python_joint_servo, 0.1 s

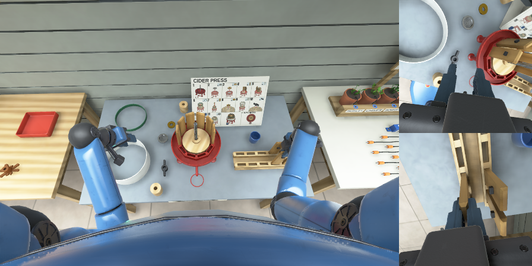R joints 29 9 82 0 -91 -119, 441 -418 178, 0 0 -100, 100 0 0, 11. L joints 19 -6 126 19 -102 9, 443 262 349, 37 -22 -90, 28 -90 33, 30. Torso joints 842. Base. Camera 96 -3 1029, 48 -2 -88, -3 -100 0
right.servo_j([0.511, 0.157, 1.430, -0.001, -1.582, -2.085])
right.gripper.move(0.011)
left.servo_j([0.327, -0.096, 2.199, 0.339, -1.785, 0.151])
left.gripper.move(0.030)
torso.move(0.842)
base.move(0.000, 0.000, 0.000)

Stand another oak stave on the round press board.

right.servo_j([0.468, 0.124, 1.590, 0.002, -1.701, -1.999])
right.gripper.move(0.000)
left.servo_j([0.329, -0.096, 2.199, 0.340, -1.785, 0.150])
